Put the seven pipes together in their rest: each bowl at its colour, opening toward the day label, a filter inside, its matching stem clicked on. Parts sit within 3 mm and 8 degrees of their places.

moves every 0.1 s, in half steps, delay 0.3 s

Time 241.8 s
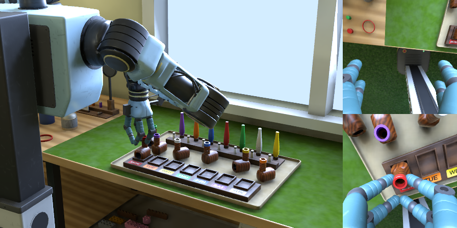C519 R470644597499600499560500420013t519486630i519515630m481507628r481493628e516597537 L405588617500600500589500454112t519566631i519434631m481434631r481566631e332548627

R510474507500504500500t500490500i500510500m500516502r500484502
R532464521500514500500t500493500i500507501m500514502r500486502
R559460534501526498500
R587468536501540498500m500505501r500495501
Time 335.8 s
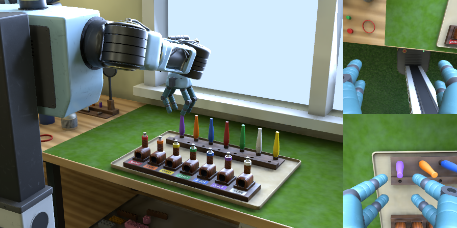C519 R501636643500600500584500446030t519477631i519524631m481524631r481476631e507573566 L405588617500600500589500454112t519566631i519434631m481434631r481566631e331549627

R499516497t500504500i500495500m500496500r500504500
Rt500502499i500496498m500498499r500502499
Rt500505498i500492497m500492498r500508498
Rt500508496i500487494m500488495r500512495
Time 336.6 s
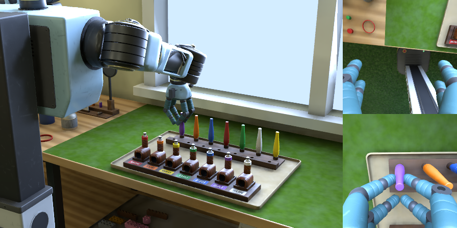C519 R501644643500600500584500446007t519488630i519512631m481507629r481493629e505577567 L405588617500600500589500454112t519566631i519434631m481434631r481566631e331549627

R501490496t500512495i500481491m500488494r500512494
R501480496t500518491i500472485m500479488r500520488
R499466497t500518491i500472484m500479487r500521487
R499456497t500518491i500472484
R502440489
R507430478
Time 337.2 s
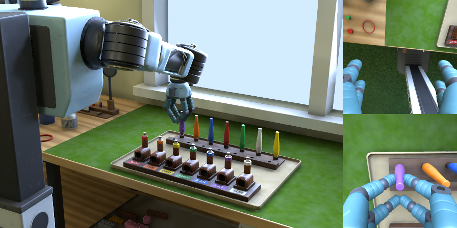C519 R501642642500600500584500446006t519489630i519511630m481505628r481495628e505576566 L405588617500600500589500454112t519566631i519434631m481434631r481566631e331549627

R519430443e560492453
R532438408e579502423
R541452376
R547464359
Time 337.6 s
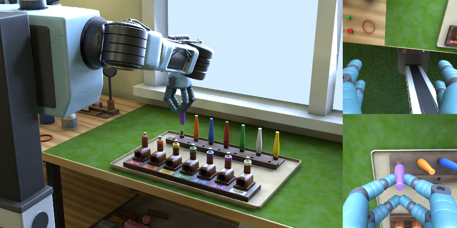C519 R502632641500600500584500446006t519489630i519511630m481505628r481495628e509573565 L405588617500600500589500454112t519566631i519434631m481434631r481566631e331549627

R549474353
R547480352
R547486352
R547486352
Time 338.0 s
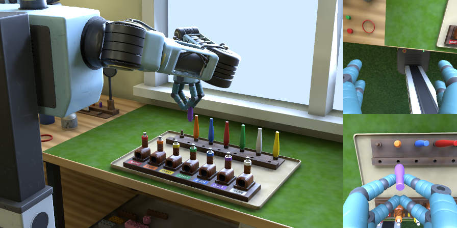C519 R509624620500600502584500446006t519489630i519511630m481505628r481495628e525574548 L406588616500600500589500454112t519566631i519434631m481434631r481566631e331549627

R548490350
R548492350
R548494350
R546494353
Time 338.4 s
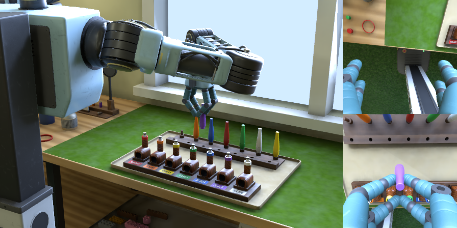C519 R517621595500600502584500446006t519489630i519511630m481505628r481495628e535571523 L406588617500600500589500454112t519566631i519434631m481434631r481566631e331549627

R542498367
R535500384
R526500414
R517502442
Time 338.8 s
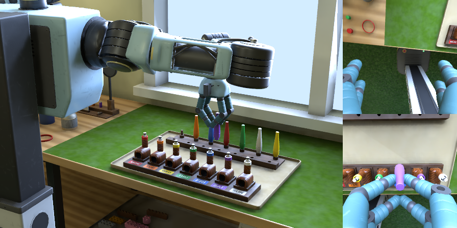C519 R526620570500600501584500446006t519489630i519511630m481505628r481495628e536560496 L406588616500600500589500454112t519566631i519434631m481434631r481566631e331549627

R508502469
hold
hold
R499498497
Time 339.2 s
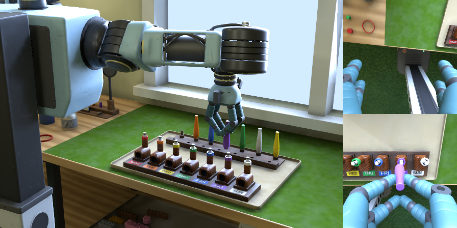C519 R531620555500600501584500446006t519489630i519511630m481505628r481495628e530549481 L406588616500600500589500454112t519566631i519434631m481434631r481566631e332549627

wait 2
R501502503
R501504506498500499500
R503506509
R503506509499500497500
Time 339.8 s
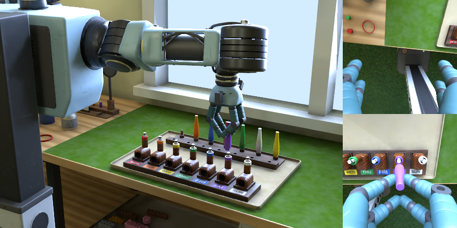C519 R531621554500600500584500446006t519489630i519511630m481505628r481495628e529548480 L406588616500600500589500454112t519566631i519434631m481434631r481566631e332549627

R502506508
R501508506
R499510502
R498512499
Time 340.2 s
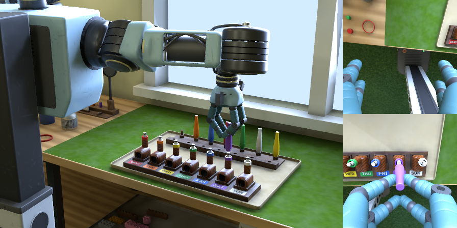C519 R532621556500600499584499446006t519489630i519511630m481505628r481495628e531550482 L406588616500600500589500454112t519566631i519434631m481434631r481566631e332549627

R498514499
R498514499
R497514498
R497512498
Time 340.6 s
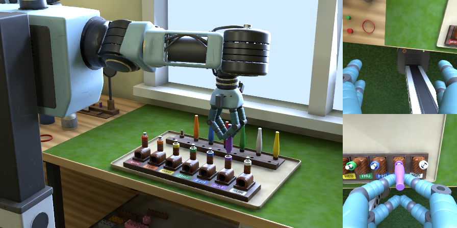C519 R532624557501600499584499446006t519489630i519511630m481505628r481495628e531551482 L406588616500600500589500454112t519566631i519434631m481434631r481566631e332549627

R497512498
R498508499
hold
hold
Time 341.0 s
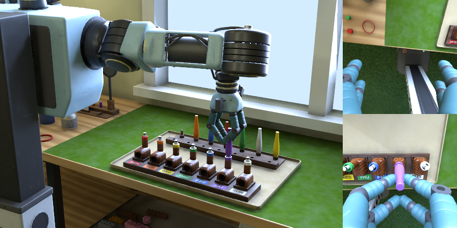C519 R532626557501600499584499446006t519489630i519511630m481505628r481495628e531551483 L406588616500600500589500454112t519566631i519434631m481434631r481566631e332549627

R498500499
hold
hold
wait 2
R497498501
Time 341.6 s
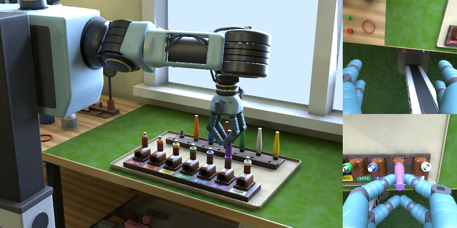C519 R532628557501600500584499446006t519489630i519511630m481505628r481495628e531552483 L406588616500600500589500454112t519566631i519434631m481434631r481566631e332549627

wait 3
R498508499t500521489i500468479m500476484r500524484
R498516499t500523487i500465475m500473480r500528480
R498520499t500524487i500464475m500472480
R497520498m500472479r500528479
R499520497i500464475
